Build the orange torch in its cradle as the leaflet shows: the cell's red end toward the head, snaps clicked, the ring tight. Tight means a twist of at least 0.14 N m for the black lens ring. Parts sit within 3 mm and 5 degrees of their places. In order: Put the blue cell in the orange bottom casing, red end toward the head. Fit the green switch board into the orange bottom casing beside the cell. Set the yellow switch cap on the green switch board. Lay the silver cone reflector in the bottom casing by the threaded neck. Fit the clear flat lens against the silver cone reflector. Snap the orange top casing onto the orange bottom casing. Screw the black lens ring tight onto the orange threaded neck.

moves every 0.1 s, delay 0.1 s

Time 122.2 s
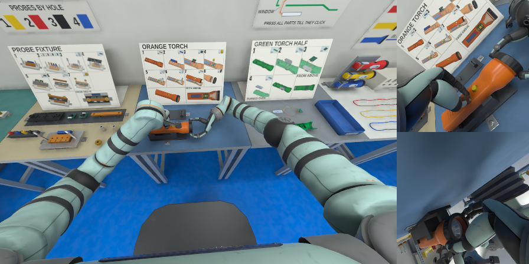C556 R496624341400499492507537407055t513504604i518572605m503571605e564582307 L470617339500600500506500400000t511468602i515458602m506462553e417604276 E496548

R502501503544501502500t500495500i500506500m500506500
R503500503552501503500t499496500i500505500
R502499503555501504500t499498500
R500499502557500504500t499501500m501501500
R499500502557500503500
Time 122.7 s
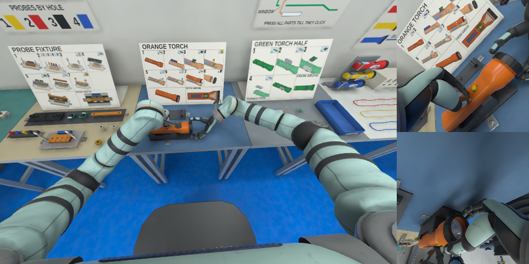C556 R496624342400500493503592461065t513499604i518578605m503577605e587581302 L470617339500600500506500400000t512468602i515458602m506462553e417604276 E496548

R500501503556501504500e525512478
R500502503556500504500m501504500 L498513503
R500502503557500504500m501505500e511528472
R499501501557500505500t500504500i500496500m500497500
R499500501557500505500t500506500i500494500
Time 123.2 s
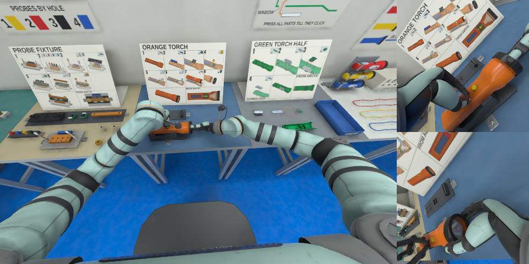C556 R496624342400502493497577563064t512500604i518578605m504577605e600589291 L470617339500600500506500400000t512467602i515458602m506462553e417604276 E496548

R499501502553500505500t500506500i500494500
R499502501534500503500t500506500i500494500m500495500
R499502501510501501500t500503500i500498500m500499500
R499502502480501499500t500509500i500494500m500498500
R499501503455500498500t500515499i500489500m500496499
